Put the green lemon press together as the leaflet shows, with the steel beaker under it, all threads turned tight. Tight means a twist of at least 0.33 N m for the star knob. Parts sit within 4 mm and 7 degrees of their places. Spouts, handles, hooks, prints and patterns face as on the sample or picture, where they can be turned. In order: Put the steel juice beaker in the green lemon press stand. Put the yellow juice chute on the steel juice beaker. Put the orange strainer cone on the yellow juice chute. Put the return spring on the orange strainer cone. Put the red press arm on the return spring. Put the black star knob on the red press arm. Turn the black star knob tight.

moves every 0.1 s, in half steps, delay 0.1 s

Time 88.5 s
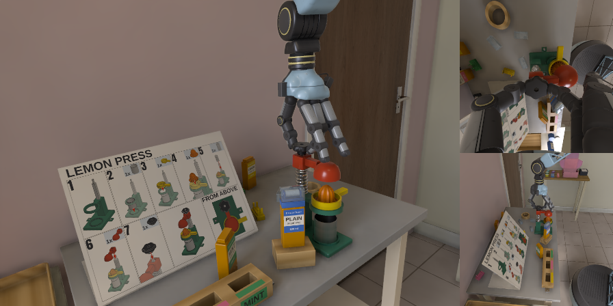C518 R542560428500600499550499414039t500468676i530601675m500530678r470600674e574430335

Rt500500499
R500498500500496500500t500500499m500500499
R502498500500480500500t500498499i500502499m500503499r500503498
R502498500500460500500t500493500i500510494m500508500r500511493
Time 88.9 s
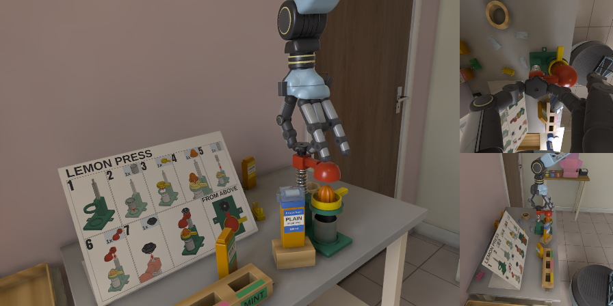C518 R542560428500600499552499415043t500466675i530603673m500532678r470601674e574430335

R502500500500436500500t500491500i500512492m500509500r500516489
R500500500500416500500t500493501i500513491m500505501r500516488
R500500500500406500500t500497501i500507494r500511491
R500500500500404502500i500506495r500509493
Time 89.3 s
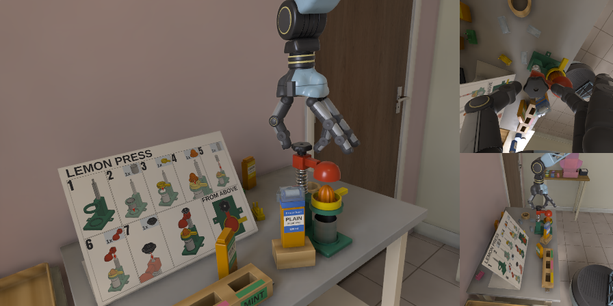C518 R543560428500600499586499449058t500458675i530616665m500540678r470617663e577430336

R500500500500404502500i500505496r500506495
R500500500500404502500i500507494
R500500500500406500500i500505496
R500500500502406500500i500505496e535504512
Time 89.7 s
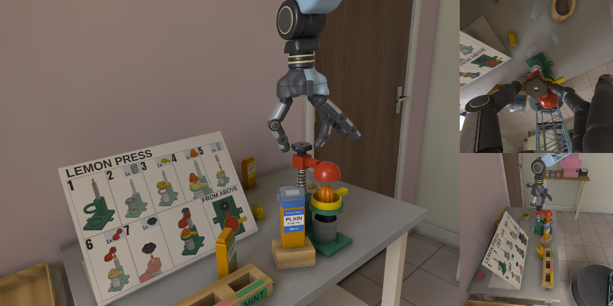C518 R542560428500600499599500515058t500458676i530619662m500539678r470624658e582430338

R500500500500404502500
R502500500500404502500i500505496
R500500502500404502500
R498500500500402500500
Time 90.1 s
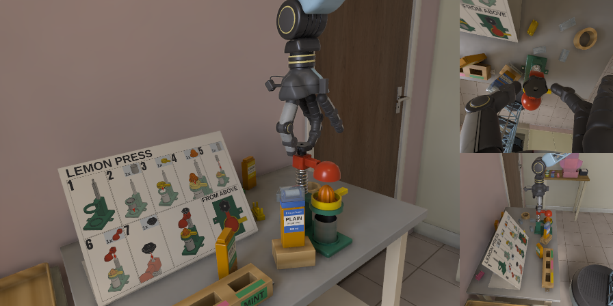C518 R543560428500600499567501574058t500458676i530623659m500539678r470624657e589431341

R500500500500402500500
R500500500500400500500e538510517
R500500500500400502500
R500500500500402502500
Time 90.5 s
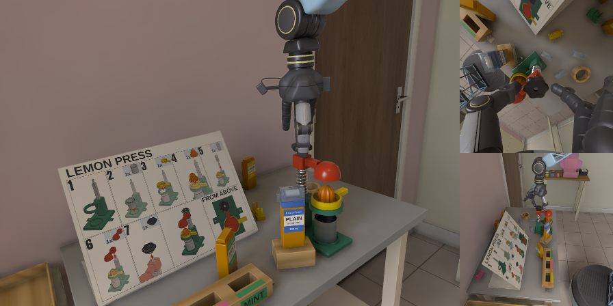C518 R542560428500600499503501600058t500458676i530625657m500539678r470624657e595433343

R500500498500402500500
R498500498500400500500
R500500500500400500500e540520521
R502500500500402502500
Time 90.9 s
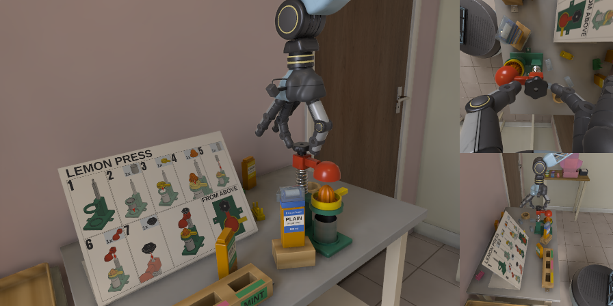C518 R542560427500600499437501578058t500458676i530625657m500539678r470624657e602435346

R502500500500402500500
R500500498500402500500
R498500500500400500500e542526523
R500500500498400500500
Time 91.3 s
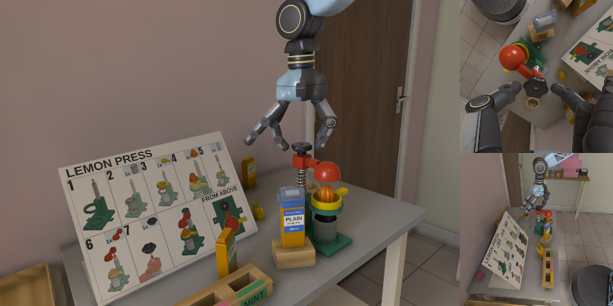C518 R542560427500600500402500519058t500458676i530625657m500539678r470624657e611439350

R502500500500400500500
R500500500500402500500
R500500498500402500500e541534525
R502500500500402500500
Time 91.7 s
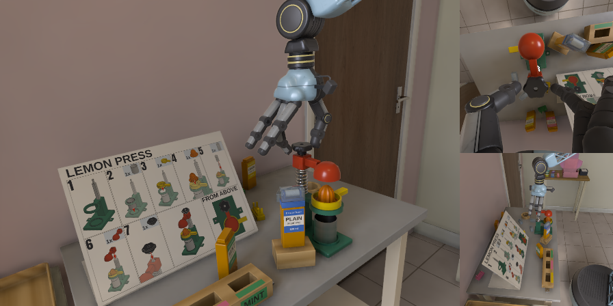C518 R542559427500600499413500450058t500458676i530625657m500539678r470624657e619445354

R502502500500400502500
R498500500500402502500
R500500500500404500500e535542524
R500502500500406500500
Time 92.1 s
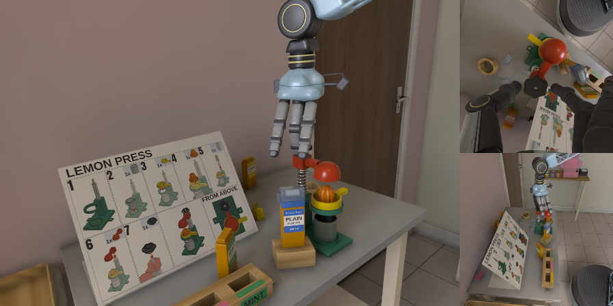C518 R542559427500600499466499406058t500458676i530625657m500539678r470624657e627452359

R502502500500404500500
R500500500500406500500t500501500m500499500
R500500500500420500500m500498500e524536521
R500500500500440500500t500509498i500497503m500487497r500497503
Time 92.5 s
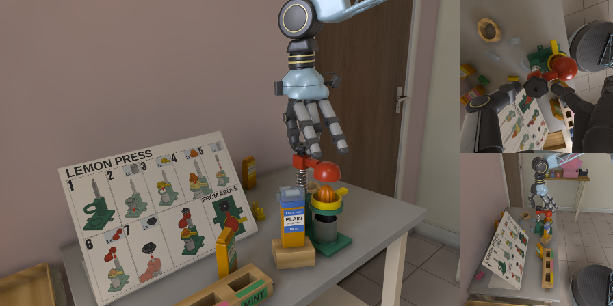C518 R542560427500600499532499405057t500458676i530625657m500539678r470624657e634460364

R500500500500466500500t500503500i500500499m500498500r500501500
R500500498500486500500t500506499i500499501m500493499r500499501
Rt500499501i500501499m500504502r500501499
R500500500i500504496m500503501
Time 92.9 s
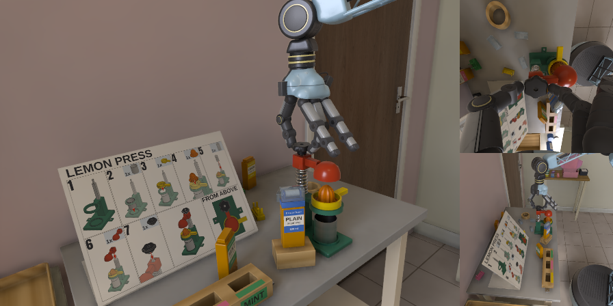C518 R542560427500600499552499414046t500463675i530622660m500532677r470623659e636464366

Rt500500501i500503497m500500501
R498500500t500504500i500502498m500495500
R498502500t500508500
Rt500506500m500495500
R500502500502502500500t500501500m500499500
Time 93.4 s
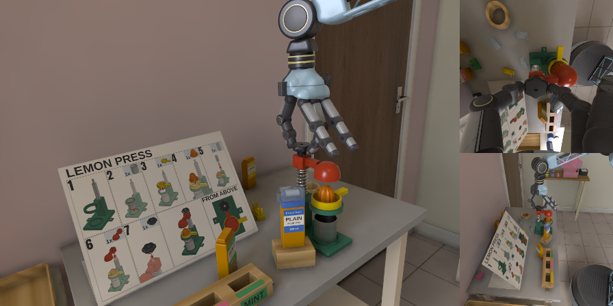C518 R542560427500600499551499414043t500465676i530622659m500531678r470622659e636464366

R500500500502516500500t500508497i500501499m500484495r500501499
R500500498500534500500t500520493i500498502m500468487r500497502
R500500500500560500500t500530488i500494505m500454478r500494505e483478490
R500500500500580500500i500492506m500456479r500492506
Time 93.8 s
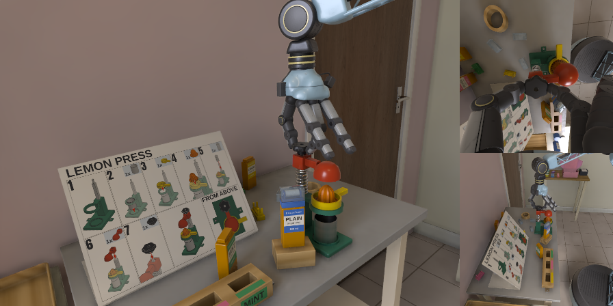C518 R542560427500600500541500409039t500467676i530621661m500529678r470621660e635462365

R500498500500592500500t500530489i500491507m500455479r500494505
R498498500500596500500i500493505m500456479r500495503
R500498500500596500500i500493505r500498501e466462478
R500498498500596500500i500496503r500498501
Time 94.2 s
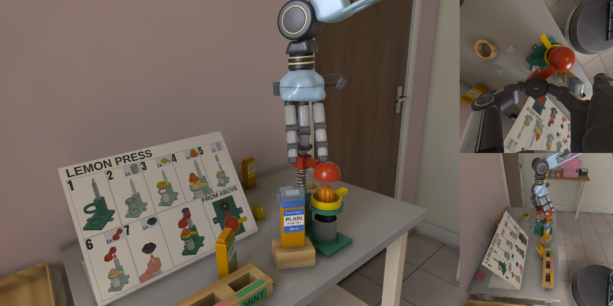C518 R542560427500600500481500402037t500468675i530612668m500529677r470610669e629455361

R498498500500598500500i500496502r500494503
R498498498500600500500i500499501r500494504e462466479
R498498500500600500500r500494504
R498498500500598500500i500503498r500494503
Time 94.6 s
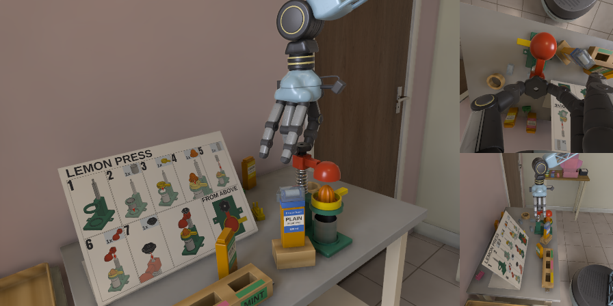C518 R542560427500600500423500437037t500468675i530605672m500529677r470605672e622448356

R498498500500598500500r500498501
R498498500500598500500
R498498500500600500500r500498500e464476482
R498498500500600500500r500498501
